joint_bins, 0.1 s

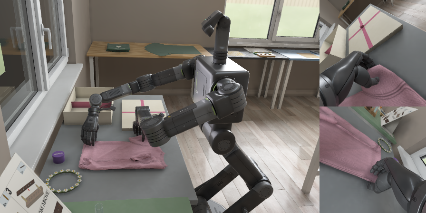R joints 66 22 -72 41 110 -59 -76, 598 -128 17, 2 10 -100, 21 97 10, 32, tips 16 24 124, 21 71 125, 4 70 125, -13 71 122, -28 73 110. L joints 67 5 -98 89 66 -45 -2, 328 -166 15, 0 3 -100, 0 100 3, 39, tips 15 -20 124, 21 -73 125, 4 -73 125, -13 -74 122, -28 -76 109. Torso joints 294. Base. Camera 475 1173 812, -16 -90 -41, -99 15 5

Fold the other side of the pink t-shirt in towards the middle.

128 128 128 128 128 128 128 69 128 132 127 128 126 128 128 127 128 128 127 128 128 127 128 128 129 128 129 128 128 128 84 128 123 127 128 131 128 128 130 128 128 130 128 128 129 128 128 128 128 128
